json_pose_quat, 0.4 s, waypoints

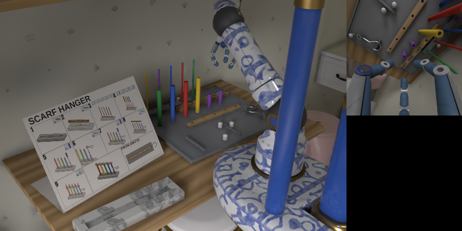R 582 -252 216, 7 0 -100, 99 13 7, 47, tips 0 -33 146, 27 15 146, -27 15 146. Base. Camera -531 822 834, 70 -51 -49, -59 -81 0
{"arm": {"position": [0.582, -0.252, 0.216], "rotation": [0.027, 0.661, 0.750, 0.024], "gripper": 0.047, "thumb": [0.000, -0.033, 0.146], "index": [0.027, 0.015, 0.146], "middle": [-0.027, 0.015, 0.146]}, "base": [0.000, 0.000, 0.000]}

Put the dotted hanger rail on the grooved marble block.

{"arm": {"position": [0.659, -0.252, 0.173], "rotation": [0.032, 0.739, 0.672, 0.037], "gripper": 0.054, "thumb": [0.000, -0.035, 0.147], "index": [0.031, 0.017, 0.147], "middle": [-0.031, 0.017, 0.147]}}
